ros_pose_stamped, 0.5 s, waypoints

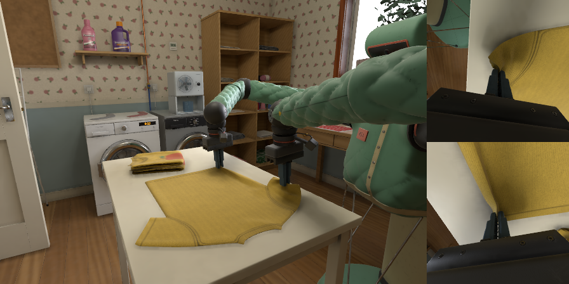R 680 -127 23, -7 -4 -100, 91 40 -8, 4. L 501 110 43, -7 -3 -100, 91 40 -7, 4. Camera 767 789 343, -7 -97 -24, -100 7 -2
right_pose: {position: {x: 0.6796, y: -0.1271, z: 0.0234}, orientation: {x: -0.545, y: -0.838, z: 0.034, w: 0.018}}
right_gripper: {position: 0.0042}
left_pose: {position: {x: 0.5010, y: 0.1097, z: 0.0434}, orientation: {x: -0.546, y: -0.837, z: 0.030, w: 0.022}}
left_gripper: {position: 0.0038}

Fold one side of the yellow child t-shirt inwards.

right_pose: {position: {x: 0.6899, y: -0.1217, z: 0.0363}, orientation: {x: -0.543, y: -0.835, z: 0.078, w: 0.047}}
right_gripper: {position: 0.0000}
left_pose: {position: {x: 0.5301, y: 0.1217, z: 0.0778}, orientation: {x: -0.544, y: -0.835, z: 0.073, w: 0.047}}
left_gripper: {position: 0.0000}
